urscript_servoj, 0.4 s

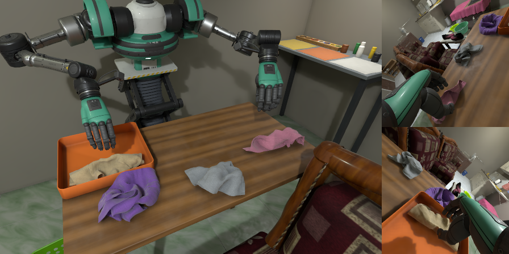R joints 49 78 -47 121 47 -56 47, 523 -300 102, 11 -1 -99, 99 4 11, 37, tips 15 21 124, 21 73 125, 4 73 125, -13 73 122, -28 75 109. L joints 68 45 -44 91 66 -73 2, 618 206 157, -1 0 -100, -86 50 1, 44, tips 15 -17 124, 21 -77 125, 4 -77 125, -13 -78 122, -28 -79 110. Torso joints 199. Base. Camera 1140 -333 541, -73 38 -56, 46 89 1
servoj([0.8565, 1.3655, -0.8261, 2.1153, 0.8267, -0.9741, 0.8241]) # right
rq_move(157) # right
set_thumb([0.015, 0.021, 0.124]) # right
set_index([0.021, 0.073, 0.125]) # right
set_middle([0.004, 0.073, 0.125]) # right
set_ring([-0.013, 0.073, 0.122]) # right
set_little([-0.028, 0.075, 0.109]) # right
servoj([1.1794, 0.7939, -0.7725, 1.5855, 1.1453, -1.2774, 0.0331]) # left
rq_move(137) # left
set_thumb([0.015, -0.017, 0.124]) # left
set_index([0.021, -0.077, 0.125]) # left
set_middle([0.004, -0.077, 0.125]) # left
set_ring([-0.013, -0.078, 0.122]) # left
set_little([-0.028, -0.079, 0.110]) # left
set_torso([0.199])
set_base([0.000, 0.000, 0.0000])

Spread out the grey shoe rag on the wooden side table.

servoj([1.0549, 1.1593, -0.8372, 2.0268, 1.0025, -1.2132, 0.6117]) # right
rq_move(149) # right
set_thumb([0.015, 0.020, 0.124]) # right
set_index([0.021, 0.074, 0.125]) # right
set_middle([0.004, 0.074, 0.125]) # right
set_ring([-0.013, 0.075, 0.122]) # right
set_little([-0.028, 0.076, 0.109]) # right
rq_move(136) # left
set_index([0.021, -0.076, 0.125]) # left
set_middle([0.004, -0.076, 0.125]) # left
set_little([-0.028, -0.080, 0.110]) # left
set_base([0.000, 0.000, -0.0002])
